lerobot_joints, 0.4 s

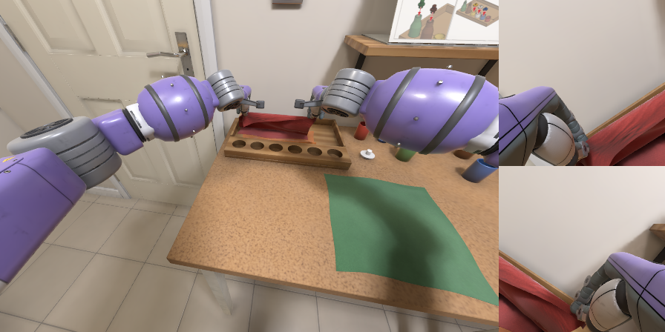R joints 128 33 -91 86 -147 59 -107, 746 -112 109, 42 -1 -91, 91 -3 42, 0, tips 14 51 120, 23 52 124, 4 56 126, -12 49 122. L joints 116 26 -76 73 30 -54 57, 785 104 89, 42 -1 -91, -91 2 -42, 0, tips 14 -46 122, 17 -57 125, 4 -55 124, -12 -51 122. Torso joints 253. Base. Head 8 42. Camera 213 11 361, 74 10 -67, 14 -99 0
{"right_j1.pos": 127.6, "right_j2.pos": 32.8, "right_j3.pos": -91.0, "right_j4.pos": 86.4, "right_j5.pos": -146.7, "right_j6.pos": 59.2, "right_j7.pos": -107.2, "right_grip.pos": 0, "right_thumb_x.pos": 14.4, "right_thumb_y.pos": 50.6, "right_thumb_z.pos": 120.1, "right_index_x.pos": 22.8, "right_index_y.pos": 52.0, "right_index_z.pos": 124.4, "right_middle_x.pos": 3.7, "right_middle_y.pos": 55.9, "right_middle_z.pos": 125.5, "right_ring_x.pos": -12.4, "right_ring_y.pos": 49.3, "right_ring_z.pos": 121.9, "left_j1.pos": 116.5, "left_j2.pos": 26.3, "left_j3.pos": -75.7, "left_j4.pos": 73.0, "left_j5.pos": 29.7, "left_j6.pos": -54.1, "left_j7.pos": 57.4, "left_grip.pos": 0, "left_thumb_x.pos": 14.4, "left_thumb_y.pos": -46.3, "left_thumb_z.pos": 121.6, "left_index_x.pos": 16.6, "left_index_y.pos": -57.1, "left_index_z.pos": 125.4, "left_middle_x.pos": 3.9, "left_middle_y.pos": -54.8, "left_middle_z.pos": 124.2, "left_ring_x.pos": -12.5, "left_ring_y.pos": -50.6, "left_ring_z.pos": 121.9, "t1.pos": 253.0, "forward.pos": 0.0, "left.pos": 0.0, "turn_left.pos": 0.0, "pan.pos": 8.0, "tilt.pos": 42.0}

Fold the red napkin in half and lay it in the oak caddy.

{"right_j1.pos": 127.7, "right_j2.pos": 34.1, "right_j3.pos": -91.2, "right_j4.pos": 89.5, "right_j5.pos": -144.5, "right_j6.pos": 61.6, "right_j7.pos": -107.6, "right_grip.pos": 0, "right_thumb_x.pos": 18.7, "right_thumb_y.pos": 68.7, "right_thumb_z.pos": 110.3, "right_index_x.pos": 19.6, "right_index_y.pos": 36.9, "right_index_z.pos": 117.7, "right_middle_x.pos": 4.9, "right_middle_y.pos": 46.0, "right_middle_z.pos": 120.6, "right_ring_x.pos": -12.4, "right_ring_y.pos": 49.3, "right_ring_z.pos": 121.9, "left_j1.pos": 117.7, "left_j2.pos": 27.6, "left_j3.pos": -77.1, "left_j4.pos": 75.5, "left_j5.pos": 33.0, "left_j6.pos": -56.6, "left_j7.pos": 57.1, "left_grip.pos": 0, "left_thumb_x.pos": 18.9, "left_thumb_y.pos": -69.5, "left_thumb_z.pos": 109.1, "left_index_x.pos": 19.5, "left_index_y.pos": -37.4, "left_index_z.pos": 117.3, "left_middle_x.pos": 4.6, "left_middle_y.pos": -47.9, "left_middle_z.pos": 120.6, "left_ring_x.pos": -12.5, "left_ring_y.pos": -51.4, "left_ring_z.pos": 121.8, "t1.pos": 252.8, "forward.pos": 0.1, "left.pos": 0.0, "turn_left.pos": 0.0, "pan.pos": 8.0, "tilt.pos": 42.1}
